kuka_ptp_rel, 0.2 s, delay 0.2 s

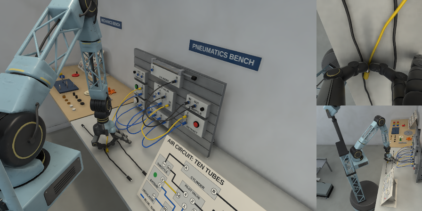R joints -7 48 -2 128 -6 3 57, 540 37 8, 2 -3 -100, 70 -71 3, 1, tips 0 -14 158, 30 121 160, 0 9 160, -30 125 157. Torso joints 602. Base. Camera -202 -471 769, 84 25 -49, 31 -95 5

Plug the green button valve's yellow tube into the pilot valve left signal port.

PTP_REL {A1 -0.02, A2 -0.85, A3 0.03, A4 0.34, A5 0.06, A6 0.49, A7 -0.05}
GRIP(0.0)
SET_thumb({thumb_x 0.0, thumb_y 1.4, thumb_z -1.9})
SET_index({index_x 0.0, index_y -1.6, index_z 1.5})
SET_middle({middle_x 0.0, middle_y -2.8, middle_z -3.2})
SET_ring({ring_x 0.0, ring_y -1.0, ring_z 0.9})
